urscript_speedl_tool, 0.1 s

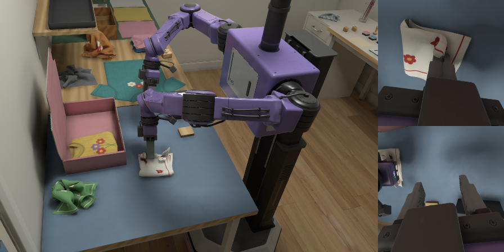R -114 759 1063, -10 94 -34, -33 29 90, 61. L -83 872 849, 6 90 -43, -12 43 89, 4. Base. Camera 896, 5 64 76, 100 -7 0

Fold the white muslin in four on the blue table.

speedl(in_tool([0.000, 0.000, 0.000, 0.00, 0.00, 0.00]), a=5) # right
rq_move(90) # right
speedl(in_tool([0.000, 0.003, -0.027, -0.10, 0.01, -0.01]), a=5) # left
rq_move(238) # left
set_base([0.000, 0.000, 0.00])
